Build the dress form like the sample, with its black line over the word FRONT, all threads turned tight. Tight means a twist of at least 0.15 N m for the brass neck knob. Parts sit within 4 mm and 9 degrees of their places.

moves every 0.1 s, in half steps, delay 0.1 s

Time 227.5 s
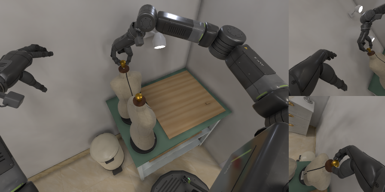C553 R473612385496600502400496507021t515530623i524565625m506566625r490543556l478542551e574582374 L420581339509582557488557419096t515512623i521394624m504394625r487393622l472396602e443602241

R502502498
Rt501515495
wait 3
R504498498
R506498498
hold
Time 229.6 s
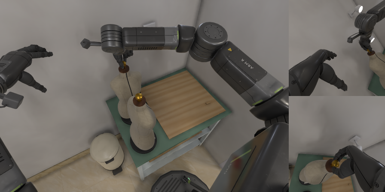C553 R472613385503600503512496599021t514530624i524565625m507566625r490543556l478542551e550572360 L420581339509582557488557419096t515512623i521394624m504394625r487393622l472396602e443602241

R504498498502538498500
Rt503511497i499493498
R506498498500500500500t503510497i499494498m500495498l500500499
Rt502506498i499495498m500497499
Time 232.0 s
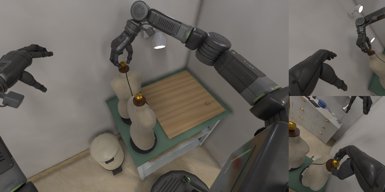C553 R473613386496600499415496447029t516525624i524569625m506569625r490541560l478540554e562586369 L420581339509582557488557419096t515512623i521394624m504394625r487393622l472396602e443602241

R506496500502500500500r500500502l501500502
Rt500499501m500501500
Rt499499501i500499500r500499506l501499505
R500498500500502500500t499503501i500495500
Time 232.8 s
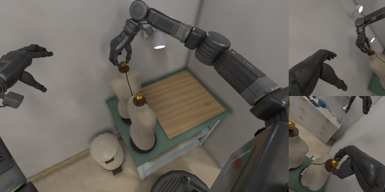C553 R472613386496600499414496450025t515528624i524567625m506569625r490540566l479539559e561585369 L420581339509582557488558419096t515512623i521394624m504394625r487393622l472396602e443602241

R504496498502564500500t501510498i499495499m500496499r500500497l500500497
R504496498502586502500t502510498i499493499m500497500r500500497l501501498
R504496498500592502500l501501498e555474516
R502496498498592502500t502512497i499491498m500496499r500500497l501501498
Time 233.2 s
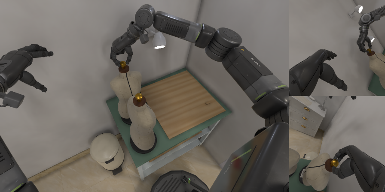C553 R473613386496600502400496494021t515530623i524567625m506565624r490540562l479540556e571584373 L420580339509582557487558419096t515512623i521394624m504394625r487393622l472396602e443602241

R500498498500592502500t501514496i498490497m500495498r500500497l500500498
R500498498500594500500i498490497l500500498
R502498498500598500500t502516495i498489497m500495498r500501497l500500498
R502498498500604500500i499490498m500495499l500501498e442462470
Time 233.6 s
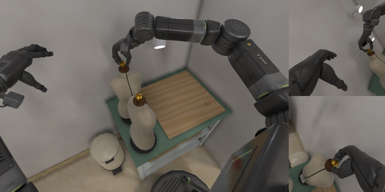C553 R473613386498600504417496556020t515530624i524566625m506564624r490540559l479540553e574577373 L420581339509582557488557419096t515512623i521394624m504394625r487393622l472396602e443602241

R500496500500608500500t502515496
R500496500500608500500m500496499r499501499
R502498500500608500500t503514497i498492498m500497499l500501499
R502498500500608500500t504511497i499495498m500499499r499501499e396498431
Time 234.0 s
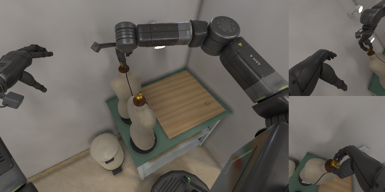C553 R473613386500600504478496597020t513529624i524565625m506563624r490541557l479541551e561571366 L420581339509582557488558419096t515512623i521394624m504394625r487393622l472396602e443602241

R502498500500596498500t504509498i499497499m500501500r500501499
R502498500500580498500t504507498i499498499r500502499
R504498500500570500500t505507499r500501500l500500501
R506498500500552500500t505508498
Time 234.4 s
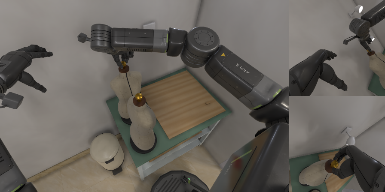C553 R473613385503600504540496591022t513527624i523565625m506564624r490543556l478542551e542572352 L420581339509582557488558419096t515512623i521394624m504394625r487393622l472396602e443602241

R506500500498526500500t506512498m500499500
Rt505513497i500496499
R506498500t505514497m500498499l501500500
Rt505512497
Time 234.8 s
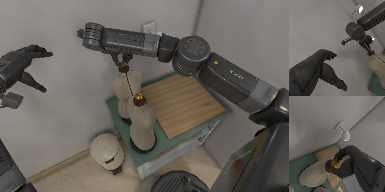C553 R473613385503600503555496583022t514528624i523565625m506564624r490543556l478542552e535574345 L420581339509582557488558419096t515512623i521394624m504394625r487393622l472396602e443602241

Rt505511497l500500499
Rt502505499i500498500m500499500
R506500500498496500500t499500500i500501500m500500501l499500500
R506500500498478500500t500499500m500501500l500500501
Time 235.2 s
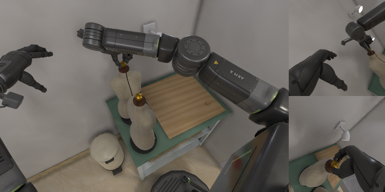C553 R473613385503600503555495583022t514527624i524565625m506564624r490543556l478542551e534574345 L420581339509582557488558419096t515512623i521394624m504394625r487393622l472396602e443602241

R506500500498452500500t500499500i500502500m500502500
R508500501498434500500t501498500i500503500m500503500e570480565
R508498499498420500500t500498500i500503500m500503500e580484565
R506498498498406500500e588488564
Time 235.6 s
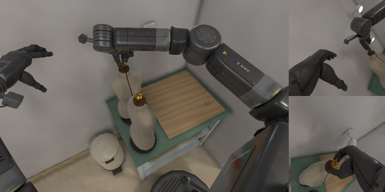C553 R473613386502600504522495597028t515524625i524567625m506567625r490543556l477542552e544571354 L420581339509582557488557419096t515512623i521394624m504394625r487393622l472396602e443602241

R504498498498396500500
R504500498498392498500
R504500498498392500500m500501500r500499502l501499502
R502500500498392500500i500501500r500497504l501499503e574528537
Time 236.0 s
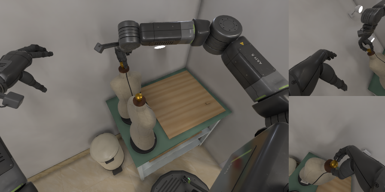C553 R473613386500600505451496587030t514523625i524569625m506568624r490543556l477542552e563571367 L420581339509582557488558419096t515512623i521394624m504394625r487393622l472396602e443602241

R502500500500396500500t501500500m500501501r500498506l501498505
R502498500500400502500m500501501r500499504
R502498500498404502500l500500503
R500498500498406500500r500500502l500500502
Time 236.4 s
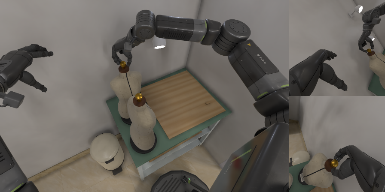C553 R473613386497600503405496532031t515523625i524570625m506569625r490540562l478540557e575577373 L420580339509582557488557419096t515512623i521394624m504394625r487393622l472396602e443602241

R500498500500408500500r500500502
R498498498500412502500r500500502
R500498498500416502500r500500502l501500501
R500498496500432500500r500500502
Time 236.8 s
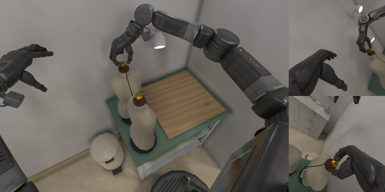C553 R473613386495600500405496469031t515523625i524570625m506570625r490540564l478540558e569584372 L420581339509582557488557419096t515512623i521394624m504394625r487393622l472396602e443602241

R502498496500460500500l501499501
hold
hold
hold
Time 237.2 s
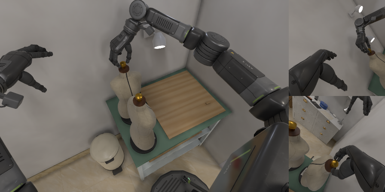C553 R472613386496600499416495446031t515523625i524570625m506570625r490540566l479539559e560585368 L420581339509582557488558419096t515512623i521394624m504394625r487393622l472396602e443602241

hold
R502498498502504500500t500503500i500499500m500498500
R500498496502506500500t500506500i500496500m500495500
R502498496500508500500e506494504
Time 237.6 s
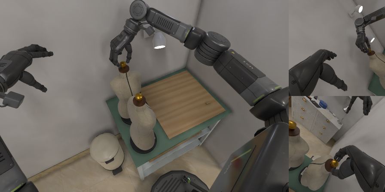C553 R473613386496600500415496448029t515524625i524569625m506569625r490540566l479539559e560585368 L420581339509582557488557419096t515512623i521394624m504394625r487393622l472396602e443602241

R504498498500514500500i500496500
R504498500500542500500t500505499i500499500m500498499
R504500498500572500500t501511497i499496499m500496498r500500497l500500498
R506498498500588502500t502512497i499496499m500495498
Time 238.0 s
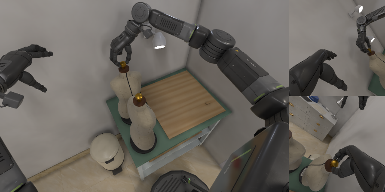C553 R473613386496600500405497467022t514528625i524567625m506565625r490540566l479539559e565584371 L420581339509582557488557419096t515512623i521394624m504394625r487393622l472396602e443602241

R504496496500590502500i499494498r500500497l501500497e543468511
R502496496500592502500t502508498r500500497l501501497
R500496496500592502500t502507498
R500496496500594502500i499495499m500497499r500500497l500500498
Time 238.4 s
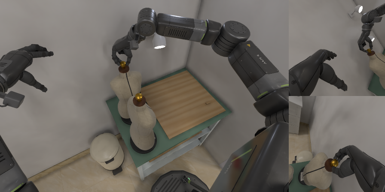C553 R473613386497600503405496531020t514530624i524567625m506564625r490540562l479540556e576579374 L420580339509582557488557419096t515512623i521394624m504394625r487393622l472396602e443602241

R500496496498600500500t502507498r500500497l500500498e455460475
R500496496500604500500l500500498
R500496498500608500500r500501498l500501498
R500496498500608500500
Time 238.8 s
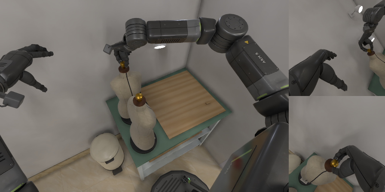C553 R473613386499600505448496585021t514529624i524566625m506563625r490540559l479540553e568571369 L420581339509582557488557419096t515512623i521394624m504394625r487393622l472396602e443602241

R500496498500608500500e398492437
R500496498500604500500t504509498m500499500r500501499l500501499
R500496498500590500500
R502498500500578500500
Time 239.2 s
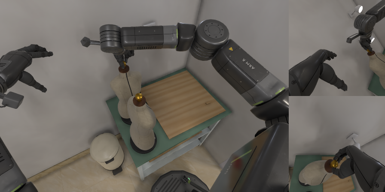C553 R473613385502600504520496598021t513528624i524565625m506563625r490541558l478541552e549570358 L420581339509582557488558419096t515512623i521394624m504394625r487393622l472396602e443602241

R502498500500566500500i500498500m499500500r499501499
R502498500500544500500t505509499r499501500
Rt505508499
Rt505507499i499498499r500500501l501499501
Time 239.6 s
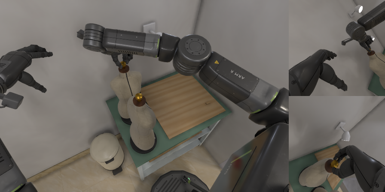C553 R473613385504600504555495583022t513528624i524566625m505564625r490542557l478542552e535574345 L420581339509582557488558419096t515512623i521394624m504394625r487393622l472396602e443602241

Rt504505499i499498499m501500500r500500502
Rt503504499i500499499
R506500500498498500500t501502500i501500500m501500500r500500499l500501500
R504500500498492500500t500501500i501501501m499500500
